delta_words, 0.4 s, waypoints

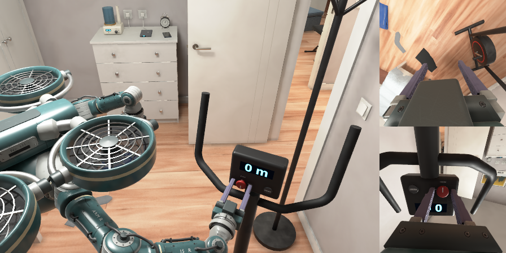R 154 645 575, 43 0 90, -90 -6 43, 43. L -202 703 830, 0 100 0, 74 0 -67, 80. Camera 1801, 0 59 81, 100 0 0

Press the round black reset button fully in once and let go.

R right 1 down 1 near 26 cw 3
